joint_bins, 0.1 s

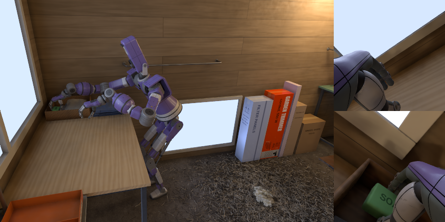R joints 92 32 -39 58 31 -58 26, 753 -333 67, 19 -4 -98, 96 -21 20, 45, tips 15 15 124, 21 75 126, 4 75 125, -13 76 122. L joints 92 56 -48 120 41 -72 48, 590 190 192, 37 -5 -93, -92 13 -37, 31, tips 15 -24 124, 21 -70 125, 4 -70 125, -13 -70 121. Torso joints 368. Base. Camera 770 1626 837, -44 -80 -40, -88 47 2

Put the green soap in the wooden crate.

127 127 128 125 127 131 128 80 128 128 128 128 128 128 128 128 128 128 128 128 128 128 128 128 128 128 128 84 128 128 128 128 128 128 128 128 128 128 128 128 128 128 128 128
